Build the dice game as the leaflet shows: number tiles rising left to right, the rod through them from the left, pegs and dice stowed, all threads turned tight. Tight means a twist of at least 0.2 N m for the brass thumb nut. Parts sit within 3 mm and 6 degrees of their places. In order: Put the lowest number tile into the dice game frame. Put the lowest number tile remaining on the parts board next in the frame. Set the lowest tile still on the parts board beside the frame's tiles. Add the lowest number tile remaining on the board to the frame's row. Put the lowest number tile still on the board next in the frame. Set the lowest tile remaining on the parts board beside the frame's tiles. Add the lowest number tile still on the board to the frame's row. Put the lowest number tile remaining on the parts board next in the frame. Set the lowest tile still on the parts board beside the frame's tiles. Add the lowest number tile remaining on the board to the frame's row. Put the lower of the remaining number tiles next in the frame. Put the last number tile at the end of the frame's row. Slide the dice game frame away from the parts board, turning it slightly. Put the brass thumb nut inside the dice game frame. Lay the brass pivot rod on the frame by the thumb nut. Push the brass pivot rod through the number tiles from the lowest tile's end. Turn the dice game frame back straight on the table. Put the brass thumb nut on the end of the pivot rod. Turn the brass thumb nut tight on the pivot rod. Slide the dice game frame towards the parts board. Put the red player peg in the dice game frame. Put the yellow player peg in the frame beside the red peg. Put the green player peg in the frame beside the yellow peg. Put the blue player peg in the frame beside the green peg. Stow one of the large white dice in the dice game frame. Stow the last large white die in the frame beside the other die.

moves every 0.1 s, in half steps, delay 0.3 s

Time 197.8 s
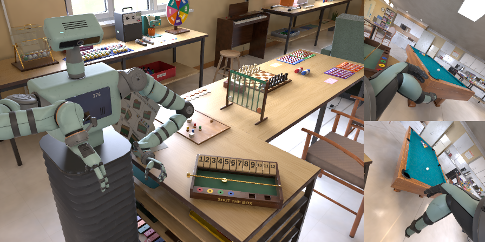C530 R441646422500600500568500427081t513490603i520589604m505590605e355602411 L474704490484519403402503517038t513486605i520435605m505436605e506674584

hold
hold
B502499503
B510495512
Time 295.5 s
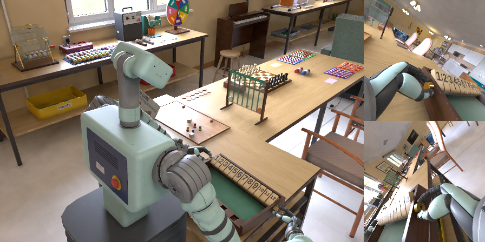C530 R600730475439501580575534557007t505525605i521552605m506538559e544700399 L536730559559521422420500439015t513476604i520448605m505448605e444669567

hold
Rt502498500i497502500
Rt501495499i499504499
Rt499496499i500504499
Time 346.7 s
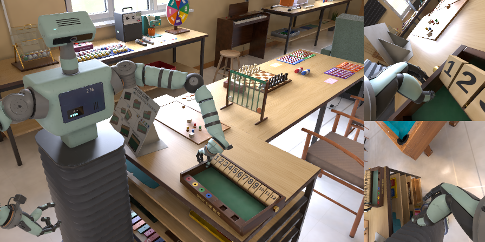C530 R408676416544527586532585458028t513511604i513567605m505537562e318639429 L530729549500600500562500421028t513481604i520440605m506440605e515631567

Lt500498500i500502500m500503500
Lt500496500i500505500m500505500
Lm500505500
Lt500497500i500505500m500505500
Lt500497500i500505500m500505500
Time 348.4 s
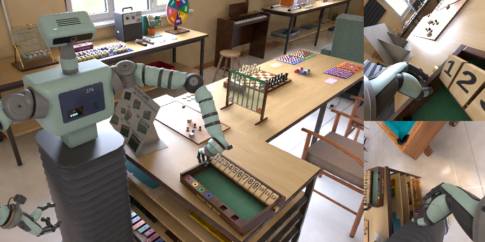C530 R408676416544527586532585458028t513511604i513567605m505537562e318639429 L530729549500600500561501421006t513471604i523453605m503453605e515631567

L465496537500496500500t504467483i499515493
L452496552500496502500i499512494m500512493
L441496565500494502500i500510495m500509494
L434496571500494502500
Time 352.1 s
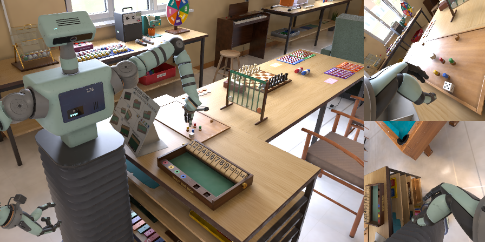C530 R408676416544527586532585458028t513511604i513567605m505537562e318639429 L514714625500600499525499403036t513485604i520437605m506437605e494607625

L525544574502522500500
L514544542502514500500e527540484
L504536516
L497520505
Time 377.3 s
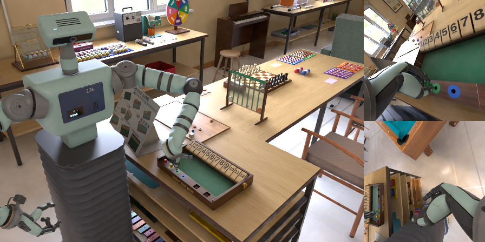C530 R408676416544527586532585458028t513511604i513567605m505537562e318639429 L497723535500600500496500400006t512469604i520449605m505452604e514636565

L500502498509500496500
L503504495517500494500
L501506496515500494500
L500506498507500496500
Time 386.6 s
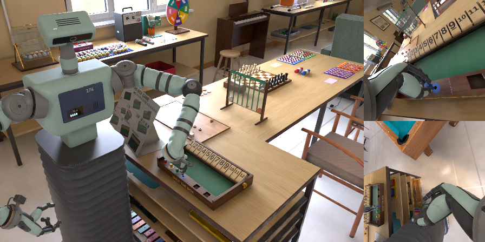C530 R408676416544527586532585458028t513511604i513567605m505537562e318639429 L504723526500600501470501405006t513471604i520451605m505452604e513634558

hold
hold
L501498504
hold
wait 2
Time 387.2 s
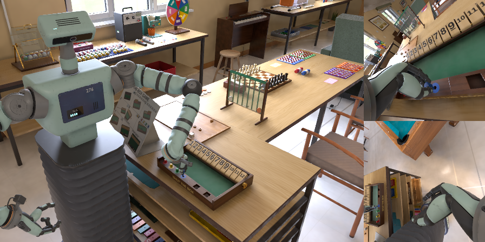C530 R408676416544527586532585458028t513511604i513567605m505537562e318639429 L505723526501600500469500405006t513471604i520451605m505452604e513634558

L501500504502500500500t500491497i498507498m500502500
L500502502506500499500
L500504500507500496500
L500506502
L500506502
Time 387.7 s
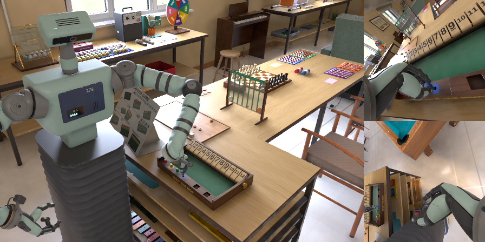C530 R408676416544527586532585458028t513511604i513567605m505537562e318639429 L505723527501600501469502405006t512470604i520451606m505452605e513634558

L498506502
L498508502
L500510502
L500508502
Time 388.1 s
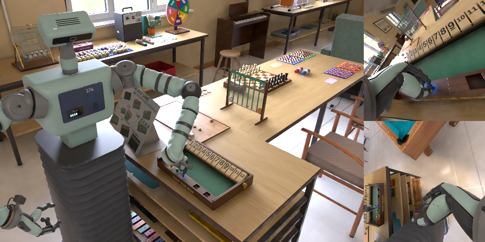C530 R408676416544527586532585458028t513511604i513567605m505537562e318639429 L505725527503600504469505405006t512470604i520451606m505452605e512636555

L500504502
hold
hold
Lt501493498i499505498
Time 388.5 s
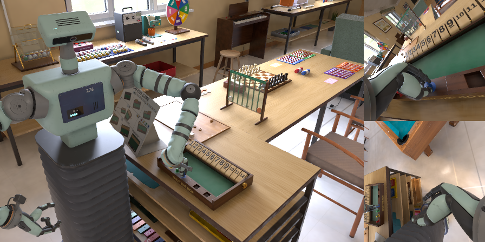C530 R408676416544527586532585458028t513511604i513567605m505537562e318639429 L505727527502600504469505405006t512470604i520451606m505452605e512637555

L498496502t500498499i500502499m500501499
L498494502t500501500i500499500m500499500
Lt500501500i500499500m500498500
L500496502t500502500i500498500m500498500
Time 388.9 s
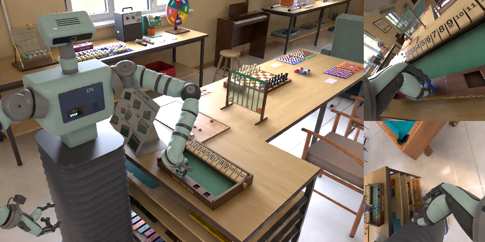C530 R408676416544527586532585458028t513511604i513567605m505537562e318639429 L505727527502600504469505405006t512471604i520451606m505452605e512638555

L500494502t500502500i500498500m500497500
Lt500506500i499493500m500493500
L498492502t501511500i500488500m500489500
L499478504m500489500
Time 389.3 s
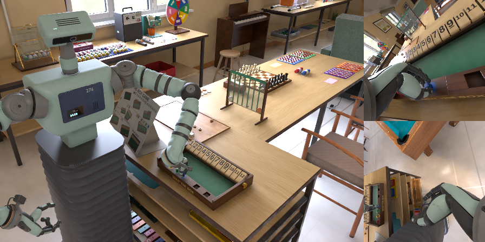C530 R408676416544527586532585458028t513511604i513567605m505537562e318639429 L505727526503600504469505405011t512473604i520449606m505450605e512637555

L500462508500496500500t501507500
L502444534500486500500
L505436567500478500500
L508456597498470500500
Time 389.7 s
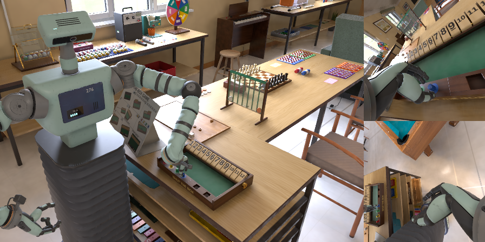C530 R408676416544527586532585458028t513511604i513567605m505537562e318639429 L505723527503600504470505405032t512483604i520438606m505438605e512635555

L509480619498464500500
L511494629500462500500
L511500629500460500500
L509502627500458500500
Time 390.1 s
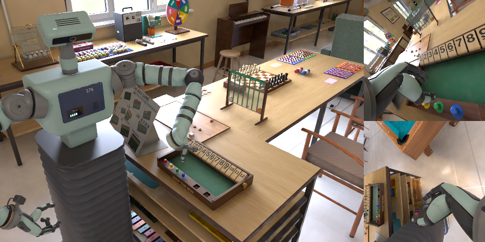C530 R407676416544527586532585458028t513511604i513567605m505537562e318639429 L506713543502600503488503401035t513485604i520437606m505436605e516627570

L509502627500456500500
L509502627498454500500
L509504627498452500500
L509506627500452500500
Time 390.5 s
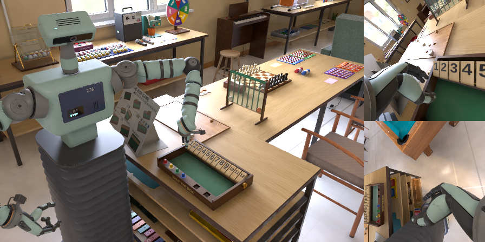C530 R408676416544527586532585458028t513511604i513567605m505537562e318639429 L508713571502600503519502402036t513485604i520437606m505436605e513622596

L508506625500454498500
L508504625500454498500
L508504625500454500500
L508504625498456500500
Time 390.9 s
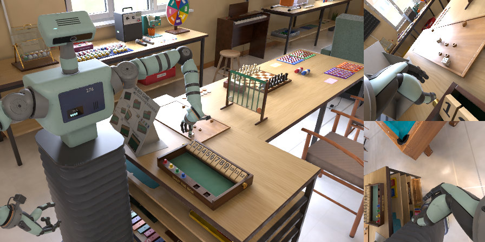C530 R408676416544527586532585458028t513511604i513567605m505537562e318639429 L510715599501600502553501415036t513485604i520437606m505436605e504615615

L509504627498456500500
L509506627500458500500
L508506625500462500500
L508506623500464500500
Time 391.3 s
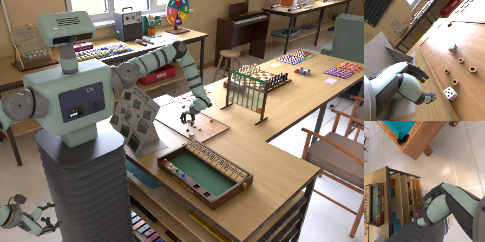C530 R408676416544527586532585458028t513511604i513567605m505537562e318639429 L512717627500600500579500439036t513485604i520437606m505436605e497610623

L507510618500468498500
L505524595500474498500
L504536571502480500500
L501540539502488500500
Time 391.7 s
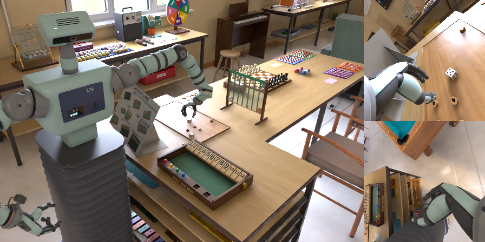C530 R408676416544527586532585457028t513511604i513567605m505537562e318639429 L514719654499600500594501465036t513485604i520437606m505436605e497616624

L498536511
L498520498
hold
hold
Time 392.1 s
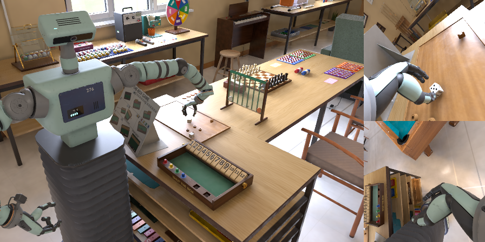C530 R408676416544527586532585457028t513511604i513567605m505537562e318639429 L515727668499600500597501478036t513485604i520437606m505436605e499633624

hold
hold
hold
hold
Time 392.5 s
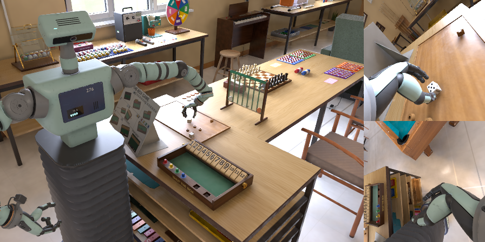C530 R408676416544527586532585458028t513511604i513567605m505537562e318639429 L515729667500600500597500477036t513485604i520437606m505436605e499636623

L498496498
hold
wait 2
L496508501500502498500
L496516501500504498500
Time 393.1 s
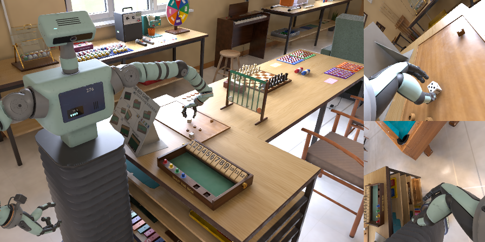C530 R408676416544527586532585457028t513511604i513567605m505537562e318639429 L515729667500600500597500477036t513485604i520437606m505436605e499636623

L496520501500504500500
L498518500
L498510500
hold
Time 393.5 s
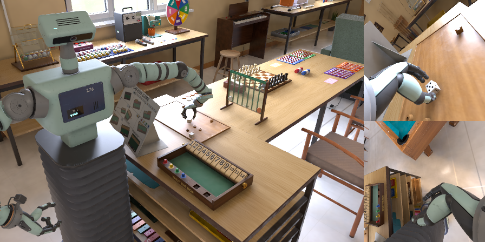C530 R408676416544527586532585457028t513511604i513567605m505537562e318639429 L515732667500600500597500476036t513485604i520437606m505436605e498637623

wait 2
Lt500495500i500506499m500505500
Lt500490500m500510500
Lt500496500i500505500m500505500
Lt500497500i500504500m500505500
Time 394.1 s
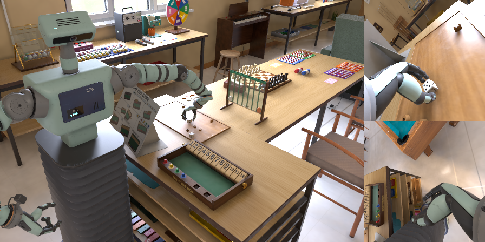C530 R408676416544527586532585457028t513511604i513567605m505537562e318639429 L515734667500600500597500475036t513485604i520437606m505436605e498641623

Lt500502500i500504500m500503500
Lt500499500i499500500m500501500
Lt501494499i500501500m500502499
Lt501489497i499503499m500503498
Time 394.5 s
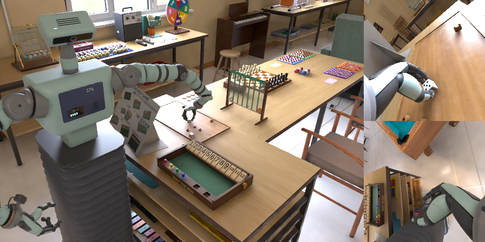C530 R408676416544527586532585457028t513511604i513567605m505537562e318639429 L515734667500600500597500475023t513479604i520443605m505443605e498641623

L498484500t501490498e507484494
L498462500t500490498i499505499m500505499
L500442482500508500500t500491498m500506499
L499428451500520500500i500506499
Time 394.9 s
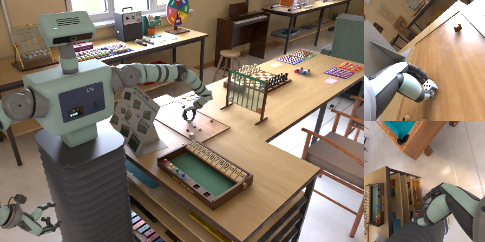C530 R408676416544527586532585457028t513511604i513567605m505537562e318639429 L515734667500600500597500475021t513477604i520444605m505445605e498641623

L498436418500530500500
L499462389498536500500
L502480376498542502500
L503488372500546502500
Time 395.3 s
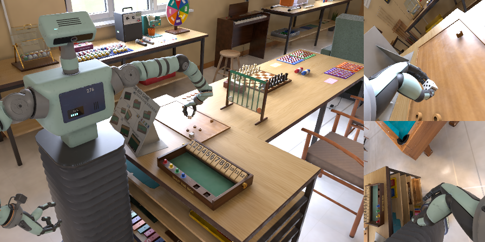C530 R408676416544527586532585457028t513511604i513567605m505537562e318639429 L515723662500600501595500468020t513477604i519444605m505445606e499624623

L503490372500548500500
L503492372498550500500
L501492372498552500500
L500490375500554500500
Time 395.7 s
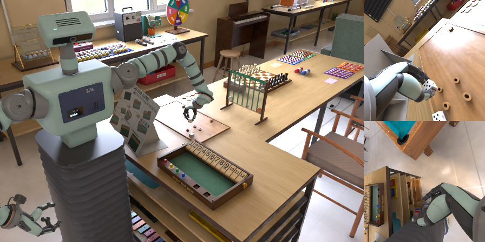C530 R408676416544527586532585458028t513511604i513567605m505537562e318639429 L516717636500600501580500440020t513477604i520445605m505445606e497611623

L500490375500556500500
L502490374500556500500
L502490374500556500500e542524431
L502492374498558500500
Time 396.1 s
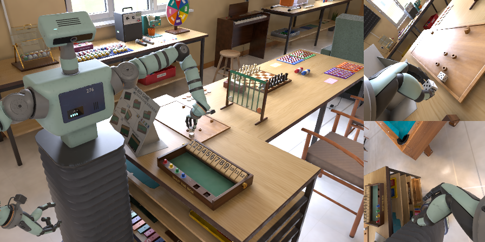C530 R408676416544527586532585458028t513511604i513567605m505537562e318639429 L517716608501600500550500413020t513477604i520445605m505445606e501613619

L502492374498556500500
L500492375500556500500
L502490374500554500500
L502492374500552500500
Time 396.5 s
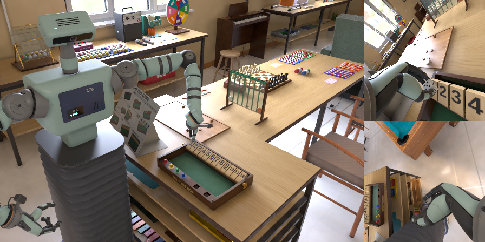C530 R408676416544527586532585457028t513511604i513567605m505537562e318639429 L518714579500600500508500400020t513477604i520445605m505445606e509618605

L502494376498552500500
L502496376498550500500
L502498376500546498500
L503502378498542498500
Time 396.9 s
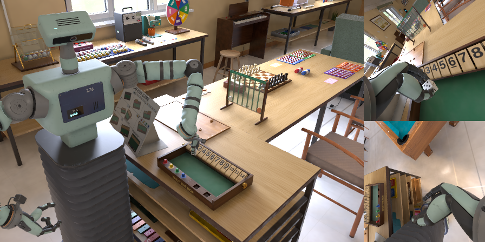C530 R408676416544527586532585458028t513511604i513567605m505537562e318639429 L518713551500600501467501406020t513477604i520445605m505445606e515622583

L500512393498534500500
L500530418498528500500
L502540448498520498500
L503540477498512498500
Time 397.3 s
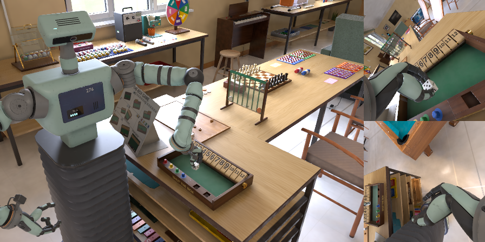C530 R408676416544527586532585458028t513511604i513567605m505537562e318639429 L519713523500600501436501423020t513477604i520445605m505445606e515624561

L501530496
L501514504
L501502504498500500500
hold
